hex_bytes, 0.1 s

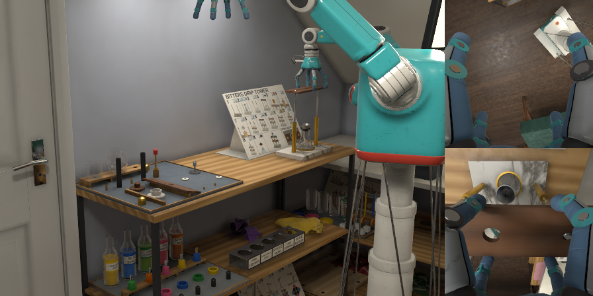R 379 342 2507, 1 100 -1, 100 -1 8, 100, tips 0 -55 124, 54 0 124, 0 59 123, -57 0 123. L -4 29 1673, 0 100 0, 29 0 96, 126, tips 0 73 123, 73 0 123, 0 -73 123, -73 0 123. Base. Camera 1493, 0 24 97, 100 0 0

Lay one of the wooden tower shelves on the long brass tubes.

8007FF824800800800528800800800800800800800800800800800800800800800800800800000800800800800800800800800800800800800800800800
